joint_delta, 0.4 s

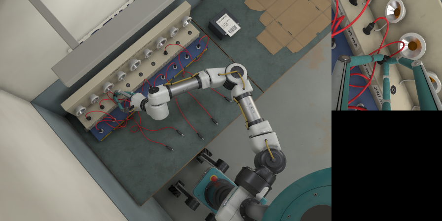R joints 92 36 -81 98 -141 58 -53, 794 -25 124, 81 21 -54, 43 -85 30, 5, tips 0 -14 196, -2 5 198, -7 2 201. Torso joints 230. Base. Camera 382 68 1525, 12 -13 -98, -76 -64 0

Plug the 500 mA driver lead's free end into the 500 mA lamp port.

R500501500501502500500507t500492500i508499502m501501498 B500500500
